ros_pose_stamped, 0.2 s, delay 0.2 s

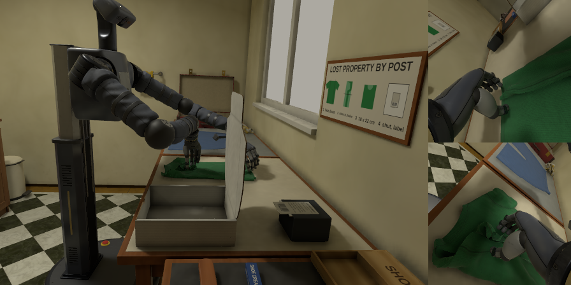R 385 42 38, 0 -13 -99, 3 99 -13, 46, tips 15 17 124, 21 77 125, 4 77 126, -13 78 122, -28 80 110. L 658 40 37, 28 -18 -94, -28 92 -26, 47, tips 15 -16 124, 21 -78 125, 4 -78 125, -12 -78 122, -27 -80 109. Base. Camera 495 -1186 442, 0 97 -23, 100 1 5
right_pose: {position: {x: 0.3847, y: 0.0418, z: 0.0377}, orientation: {x: -0.017, y: -0.998, z: 0.065, w: 0.000}}
right_gripper: {position: 0.0459}
right_thumb: {thumb_x: 0.0145, thumb_y: 0.0166, thumb_z: 0.1244}
right_index: {index_x: 0.0211, index_y: 0.0774, index_z: 0.1254}
right_middle: {middle_x: 0.0038, middle_y: 0.0775, middle_z: 0.1256}
right_ring: {ring_x: -0.0126, ring_y: 0.0779, ring_z: 0.1218}
right_little: {little_x: -0.0275, little_y: 0.0798, little_z: 0.1096}
left_pose: {position: {x: 0.6576, y: 0.0397, z: 0.0368}, orientation: {x: -0.159, y: 0.973, z: -0.113, w: 0.124}}
left_gripper: {position: 0.0465}
left_thumb: {thumb_x: 0.0147, thumb_y: -0.0161, thumb_z: 0.1242}
left_index: {index_x: 0.0210, index_y: -0.0776, index_z: 0.1255}
left_middle: {middle_x: 0.0040, middle_y: -0.0778, middle_z: 0.1254}
left_ring: {ring_x: -0.0125, ring_y: -0.0782, ring_z: 0.1216}
left_little: {little_x: -0.0274, little_y: -0.0802, little_z: 0.1092}
base: {forward: 0.0000, left: 0.0000, turn_left: 0.000}

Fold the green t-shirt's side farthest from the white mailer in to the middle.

right_pose: {position: {x: 0.3851, y: 0.0499, z: 0.0353}, orientation: {x: -0.012, y: -1.000, z: 0.014, w: -0.001}}
right_gripper: {position: 0.0495}
right_thumb: {thumb_x: 0.0146, thumb_y: 0.0147, thumb_z: 0.1244}
right_index: {index_x: 0.0211, index_y: 0.0794, index_z: 0.1254}
right_middle: {middle_x: 0.0038, middle_y: 0.0792, middle_z: 0.1256}
right_ring: {ring_x: -0.0126, ring_y: 0.0799, ring_z: 0.1218}
right_little: {little_x: -0.0275, little_y: 0.0816, little_z: 0.1096}
left_pose: {position: {x: 0.6576, y: 0.0460, z: 0.0450}, orientation: {x: -0.158, y: 0.977, z: -0.089, w: 0.113}}
left_gripper: {position: 0.0477}
left_thumb: {thumb_x: 0.0153, thumb_y: -0.0159, thumb_z: 0.1242}
left_index: {index_x: 0.0210, index_y: -0.0777, index_z: 0.1255}
left_middle: {middle_x: 0.0041, middle_y: -0.0796, middle_z: 0.1253}
left_ring: {ring_x: -0.0125, ring_y: -0.0783, ring_z: 0.1216}
left_little: {little_x: -0.0273, little_y: -0.0812, little_z: 0.1091}
base: {forward: 0.0002, left: 0.0000, turn_left: 0.000}
